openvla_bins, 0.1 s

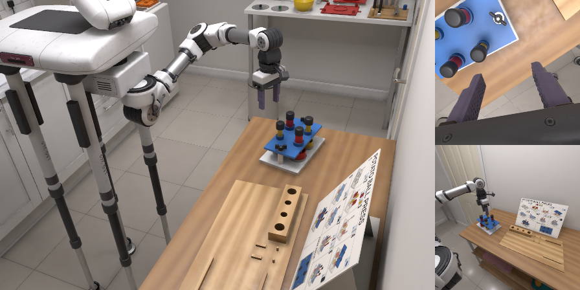R 177 -148 1412, 6 81 58, -76 41 -50, 60. Base. Camera 967, -6 -81 -58

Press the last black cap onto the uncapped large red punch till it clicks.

done
